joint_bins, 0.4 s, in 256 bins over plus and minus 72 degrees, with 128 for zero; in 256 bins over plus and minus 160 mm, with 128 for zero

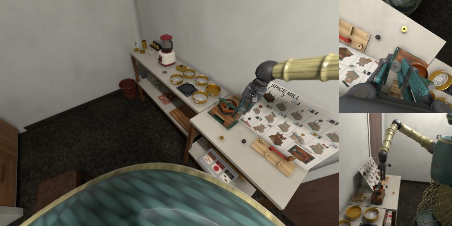R joints 124 29 43 105 -64 -58 -108, 732 -128 195, -1 0 -100, 29 96 0, 23. Torso joints 736. Camera 120 33 730, 58 28 -77, 44 -90 0

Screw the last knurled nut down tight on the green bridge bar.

125 126 132 119 130 123 105 1 128
